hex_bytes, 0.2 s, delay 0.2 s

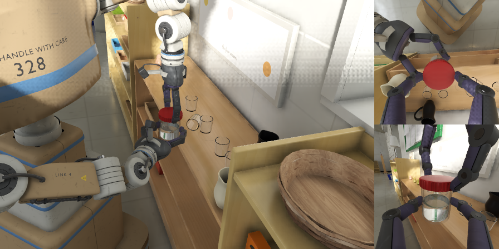R -27 516 803, 34 5 94, 94 0 -34, 51, tips 0 -34 145, 0 33 147. L -23 465 802, 0 100 -1, -29 1 96, 58, tips 0 43 146, 0 -32 146. Camera 655, 2 53 85, 100 -4 0

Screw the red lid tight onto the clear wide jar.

800800800800800800B81800800800800800800802803812800800800A7C800800800800800800
